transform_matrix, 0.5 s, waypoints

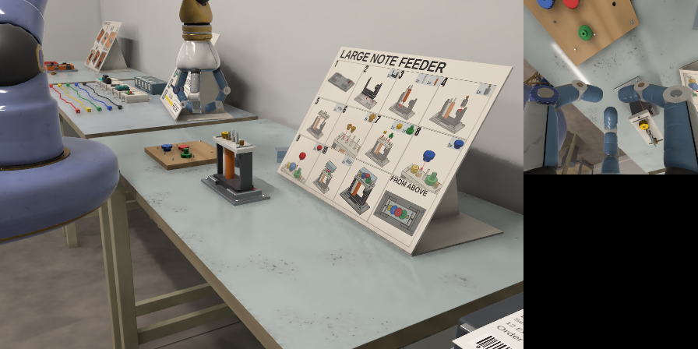R 414 33 131, 0 0 -100, 47 -88 1, 22, tips 0 -19 133, 17 9 132, -17 10 132. Base. Camera 10 -937 340, 47 82 -32, 87 -49 1
matrix: 0.884 0.467 0.005 0.414 0.467 -0.884 -0.005 0.033 0.002 0.007 -1.000 0.131; gripper: 0.022; thumb: 0.000 -0.019 0.133; index: 0.017 0.009 0.132; middle: -0.017 0.010 0.132
base: 0.000 0.000 0.000

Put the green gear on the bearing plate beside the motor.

matrix: 0.754 0.657 0.003 0.407 0.657 -0.754 -0.003 0.111 0.000 0.004 -1.000 0.069
